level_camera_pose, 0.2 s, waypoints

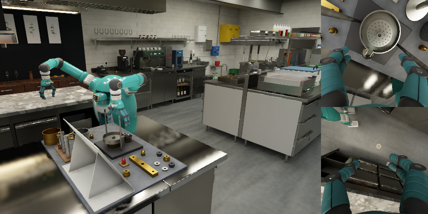R -922 439 1696, -1 100 0, -45 -1 -89, 67, tips 0 -43 145, 12 42 146, -12 41 147. L -261 479 1220, 1 100 -1, -92 2 40, 115, tips 0 67 146, 12 -65 147, -12 -65 147. Base. Camera 658, 0 30 95, 100 0 0
R269610674499600500455499411067t500500500i500500500m500500500 L435620555501600499408502540115t500500500i500500500m500500500 B500500500

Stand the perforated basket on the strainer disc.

L431619562501600500416501554116i500499500
